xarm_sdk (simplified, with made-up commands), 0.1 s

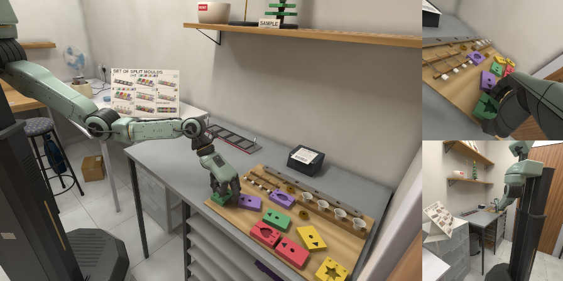R -122 -784 32, -2 -1 -100, -66 -75 2, 51, tips 19 21 148, 30 91 150, 8 92 149, -14 49 74. Base. Camera -752 -717 594, 88 -2 -48, 0 -100 3
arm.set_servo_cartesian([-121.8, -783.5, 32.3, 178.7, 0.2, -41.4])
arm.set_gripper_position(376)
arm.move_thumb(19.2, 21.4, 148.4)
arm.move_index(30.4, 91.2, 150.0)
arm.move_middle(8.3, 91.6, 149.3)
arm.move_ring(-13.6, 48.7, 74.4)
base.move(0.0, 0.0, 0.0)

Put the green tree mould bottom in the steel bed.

arm.set_servo_cartesian([-105.6, -782.7, 50.0, 178.8, 0.2, -37.4])
arm.set_gripper_position(268)
arm.move_thumb(20.4, 39.2, 145.4)
arm.move_index(29.8, 81.4, 147.9)
arm.move_middle(8.2, 82.8, 147.4)
arm.move_ring(-13.6, 49.7, 71.4)
